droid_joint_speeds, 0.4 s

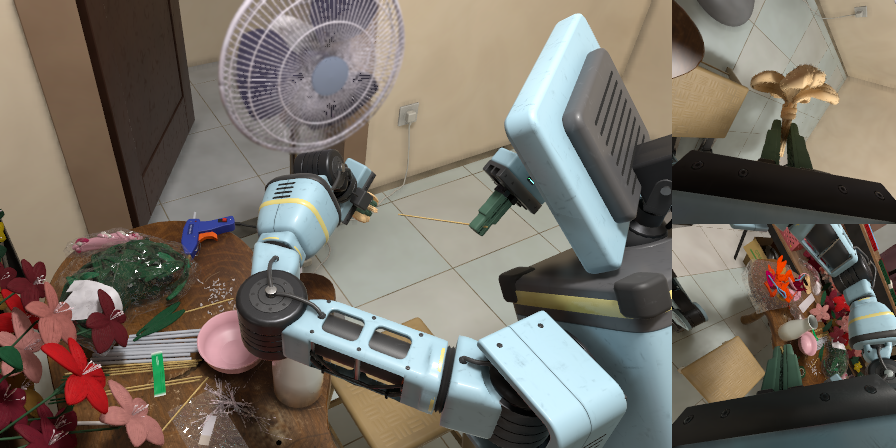R joints 106 8 -41 120 -93 89 -66, 397 80 336, -13 77 -62, 32 62 71, 2. L joints 131 45 -86 90 -67 59 59, 640 140 213, 16 -63 -76, 29 -70 65, 10. Torso joints 168. Camera -133 671 1011, 64 -38 -67, -48 -88 4

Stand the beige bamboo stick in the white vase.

[-0.06, -0.22, 0.04, -0.21, -0.10, -0.27, 0.42, 1.00, -0.04, 0.31, 0.11, -0.03, -0.07, 0.16, -0.83, 0.92, 0.000]
